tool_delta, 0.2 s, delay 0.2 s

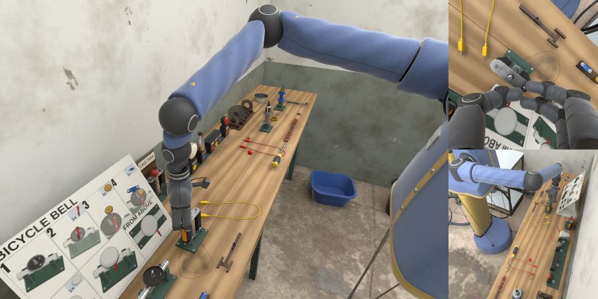R -116 625 561, 0 100 -1, 16 -1 -99, 0, tips 0 -12 159, 15 13 161, -15 5 158. Base. Camera 736, 1 54 84, 100 -2 0

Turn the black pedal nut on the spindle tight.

R500502500500500466505t500496500i500503500m500505501 B500500500
